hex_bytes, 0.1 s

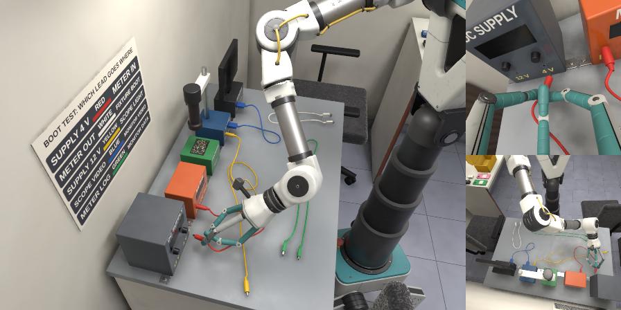R -64 793 466, -75 65 -12, 50 68 53, 10, tips 0 -8 199, 3 5 196, 18 -10 179. Base. Camera 1635, 0 71 70, 100 0 0

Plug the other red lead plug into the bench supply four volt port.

80A8028118477DA7BAF67800800800800800800800800800800800800
